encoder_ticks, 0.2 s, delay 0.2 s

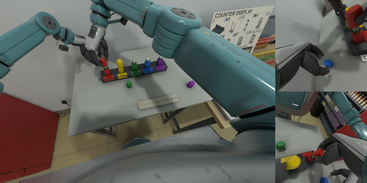R joints 104 -9 -79 31 118 -95 -86, 552 59 122, 0 -1 -100, -64 77 -1, 22, tips 15 27 124, 23 65 125, 7 64 125. L joints 96 26 -81 58 100 -59 -34, 677 122 57, 0 0 -100, -49 87 0, 46, tips 15 -16 124, 24 -78 125, 6 -78 125. Torso joints 188. Base. Camera 185 -16 423, 48 -12 -87, -25 -97 0
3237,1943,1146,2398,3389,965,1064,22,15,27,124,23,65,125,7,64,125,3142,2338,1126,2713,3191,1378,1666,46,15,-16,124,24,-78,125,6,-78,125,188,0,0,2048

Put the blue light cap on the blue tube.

3239,1929,1143,2370,3391,957,1046,7,16,43,120,22,57,123,6,56,122,3142,2339,1126,2713,3191,1378,1666,47,15,-16,124,23,-78,125,6,-78,126,188,0,0,2048
